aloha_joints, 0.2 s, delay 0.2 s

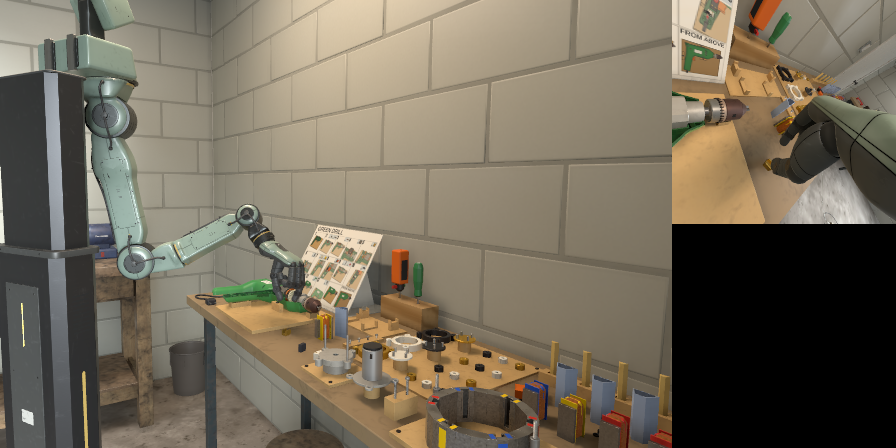R joints 52 3 115 -25 -86 23, 315 -433 100, -13 -5 -99, 12 -99 4, 13, tips 20 34 148, 21 79 150, 8 52 89, -13 48 79. Torso joints 755. Base. Camera -816 -1155 431, 89 44 -9, 45 -89 1
[0.916, 0.054, 2.001, -0.428, -1.497, 0.396, 0.11, 0.020, 0.034, 0.148, 0.021, 0.079, 0.150, 0.008, 0.052, 0.089, -0.013, 0.048, 0.079, 0.755, 0.000, 0.000, 0.000]

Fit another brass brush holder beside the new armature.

[0.919, 0.098, 1.905, -0.568, -1.568, 0.589, 0.11, 0.020, 0.033, 0.148, 0.021, 0.079, 0.150, 0.008, 0.053, 0.089, -0.013, 0.048, 0.079, 0.755, 0.000, 0.000, 0.000]
